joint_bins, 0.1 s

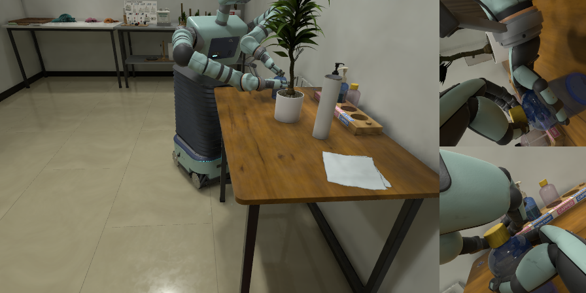R joints 100 54 -93 98 50 19 105, 576 55 802, -37 90 -21, 92 38 1, 47, tips 16 10 104, 19 73 108, 5 67 105. L joints 144 30 -111 109 97 -112 101, 578 41 851, 37 74 -56, -90 45 1, 21, tips 14 -24 104, 19 -58 106, 5 -57 105. Torso joints 68. Base. Camera 1485 -898 1180, -72 49 -49, 55 84 2

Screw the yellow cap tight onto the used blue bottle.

128 128 128 128 128 128 128 103 128 128 128 128 128 128 128 128 128 124 141 130 143 101 143 111 18 128 128 128 128 128 128 128 128 128 128 128 128 128
